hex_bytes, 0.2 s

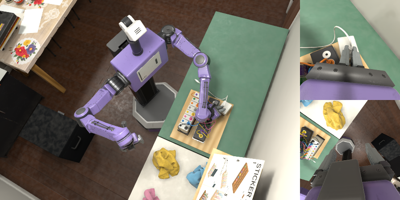R -308 1282 250, 0 100 0, -92 0 -40, 94. L 226 1582 532, 70 62 37, 46 0 -89, 12. Base. Camera 2490, -15 92 36, 99 17 0

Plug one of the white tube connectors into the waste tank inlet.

8008008008008008000007FE80580480680C80AC56800800800
